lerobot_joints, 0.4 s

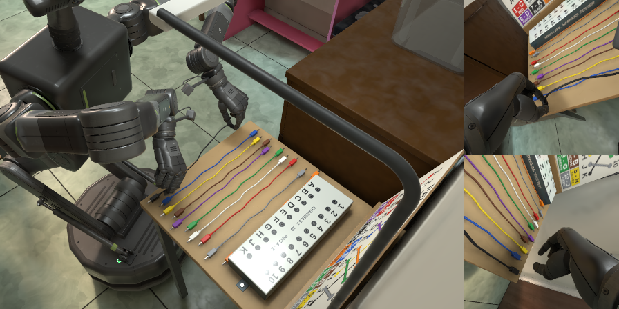R joints 126 5 -118 125 94 -102 127, 337 -120 78, -25 -49 -84, 90 -44 -2, 8, tips 15 30 125, 15 63 125, 6 44 74, -10 40 66, -21 39 59. L joints 104 60 -104 142 45 -73 80, 408 177 56, 2 1 -100, -99 16 -1, 0, tips 15 -37 125, 16 -59 126, 7 -45 63, -10 -42 56, -22 -41 51. Torso joints 177. Base. Camera 714 -543 900, -24 57 -79, 92 39 0
{"right_j1.pos": 126.0, "right_j2.pos": 4.7, "right_j3.pos": -118.2, "right_j4.pos": 125.5, "right_j5.pos": 94.3, "right_j6.pos": -101.9, "right_j7.pos": 126.6, "right_grip.pos": 8, "right_thumb_x.pos": 14.9, "right_thumb_y.pos": 30.0, "right_thumb_z.pos": 124.6, "right_index_x.pos": 15.4, "right_index_y.pos": 62.7, "right_index_z.pos": 125.4, "right_middle_x.pos": 6.2, "right_middle_y.pos": 43.6, "right_middle_z.pos": 74.1, "right_ring_x.pos": -10.0, "right_ring_y.pos": 39.9, "right_ring_z.pos": 66.1, "right_little_x.pos": -20.9, "right_little_y.pos": 38.8, "right_little_z.pos": 59.3, "left_j1.pos": 104.4, "left_j2.pos": 60.3, "left_j3.pos": -104.2, "left_j4.pos": 141.5, "left_j5.pos": 45.4, "left_j6.pos": -73.4, "left_j7.pos": 80.4, "left_grip.pos": 0, "left_thumb_x.pos": 15.0, "left_thumb_y.pos": -37.0, "left_thumb_z.pos": 124.6, "left_index_x.pos": 15.8, "left_index_y.pos": -59.1, "left_index_z.pos": 125.7, "left_middle_x.pos": 6.9, "left_middle_y.pos": -45.2, "left_middle_z.pos": 62.6, "left_ring_x.pos": -10.1, "left_ring_y.pos": -42.5, "left_ring_z.pos": 55.9, "left_little_x.pos": -21.9, "left_little_y.pos": -41.3, "left_little_z.pos": 51.1, "t1.pos": 176.7, "forward.pos": 0.0, "left.pos": 0.0, "turn_left.pos": 0.0}

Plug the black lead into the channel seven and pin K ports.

{"right_j1.pos": 115.6, "right_j2.pos": -4.9, "right_j3.pos": -117.9, "right_j4.pos": 116.6, "right_j5.pos": 98.7, "right_j6.pos": -114.8, "right_j7.pos": 120.1, "right_grip.pos": 8, "right_thumb_x.pos": 15.2, "right_thumb_y.pos": 29.9, "right_thumb_z.pos": 124.1, "right_index_x.pos": 15.7, "right_index_y.pos": 63.2, "right_index_z.pos": 125.1, "right_middle_x.pos": 6.1, "right_middle_y.pos": 43.0, "right_middle_z.pos": 74.1, "right_ring_x.pos": -10.1, "right_ring_y.pos": 40.0, "right_ring_z.pos": 66.6, "right_little_x.pos": -20.5, "right_little_y.pos": 38.7, "right_little_z.pos": 59.2, "left_j1.pos": 100.8, "left_j2.pos": 70.5, "left_j3.pos": -101.5, "left_j4.pos": 141.2, "left_j5.pos": 47.7, "left_j6.pos": -56.3, "left_j7.pos": 84.0, "left_grip.pos": 0, "left_thumb_x.pos": 16.7, "left_thumb_y.pos": -47.2, "left_thumb_z.pos": 121.2, "left_index_x.pos": 17.5, "left_index_y.pos": -48.3, "left_index_z.pos": 121.9, "left_middle_x.pos": 6.8, "left_middle_y.pos": -44.7, "left_middle_z.pos": 63.0, "left_ring_x.pos": -10.2, "left_ring_y.pos": -42.2, "left_ring_z.pos": 56.0, "left_little_x.pos": -21.5, "left_little_y.pos": -41.3, "left_little_z.pos": 51.2, "t1.pos": 175.7, "forward.pos": 0.0, "left.pos": 0.0, "turn_left.pos": 0.0}
